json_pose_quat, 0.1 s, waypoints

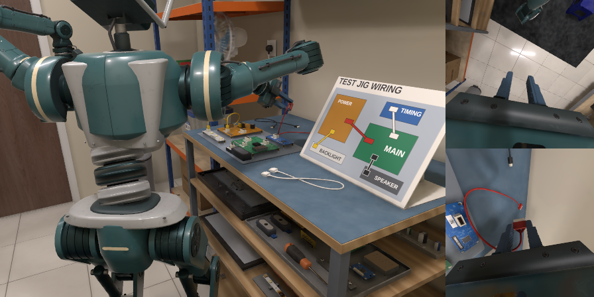R 501 -458 141, 27 -78 -57, 53 -38 76, 27. L 315 326 242, -1 0 -100, -71 70 1, 30. Base. Camera -809 -331 424, 94 10 -33, 9 -99 -4
{"right": {"position": [0.501, -0.458, 0.141], "rotation": [0.463, 0.829, 0.312, -0.011], "gripper": 0.027}, "left": {"position": [0.315, 0.326, 0.242], "rotation": [0.003, 0.384, -0.923, -0.002], "gripper": 0.030}, "base": [0.000, 0.000, 0.000]}

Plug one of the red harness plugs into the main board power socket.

{"right": {"position": [0.477, -0.410, 0.127], "rotation": [0.425, 0.720, 0.540, -0.091], "gripper": 0.000}, "base": [0.000, 0.000, 0.001]}
